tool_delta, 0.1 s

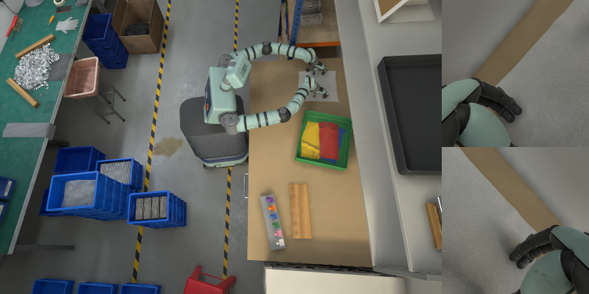R 464 1579 962, 0 100 0, 100 0 -8, 47, tips 13 10 105, 18 69 105, 3 69 105. L 484 1579 1145, 0 100 0, -100 0 8, 44, tips 13 -11 104, 18 -67 105, 3 -67 105. Base. Camera 1592, -12 92 37, 99 13 0

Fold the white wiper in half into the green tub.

R500499503500500500501t500500500i500500500m500500500 L500499504500500500499t500499500i500500500m500501500 B500500500
